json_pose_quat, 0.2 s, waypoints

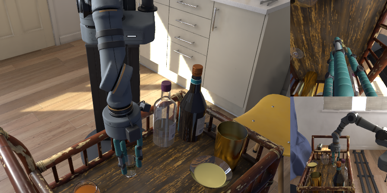R 620 113 775, 0 8 -100, 0 -100 -8, 40. Base. Camera 1207 162 1410, -83 0 -56, 0 100 0
{"arm": {"position": [0.620, 0.113, 0.775], "rotation": [0.039, -0.999, 0.001, -0.002], "gripper": 0.040}, "base": [0.000, 0.000, 0.000]}

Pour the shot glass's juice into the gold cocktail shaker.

{"arm": {"position": [0.623, 0.097, 0.745], "rotation": [0.007, -1.000, 0.001, -0.002], "gripper": 0.032}}
